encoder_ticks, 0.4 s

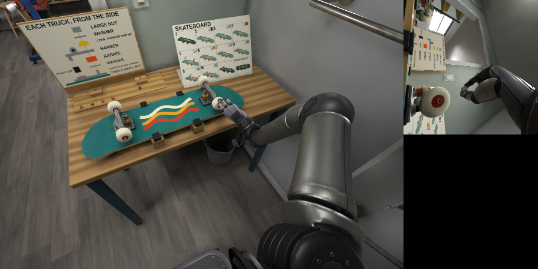R joints 106 51 8 86 -70 88 -40, 575 -331 155, 99 -10 -8, 13 66 74, 2, tips 13 28 105, 15 48 106, 5 38 53, -8 36 47. Torso joints 790. Base. Head -25 52. Camera 119 -34 636, 56 -26 -79, -42 -91 0
3258,2631,2140,3032,1250,3051,1595,2,13,28,105,15,48,106,5,38,53,-8,36,47,790,0,0,2048,1764,2639

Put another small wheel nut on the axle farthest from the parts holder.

3038,2577,2212,2824,1248,3165,1635,0,15,40,101,16,35,101,5,38,53,-8,36,47,790,0,0,2048,1765,2638
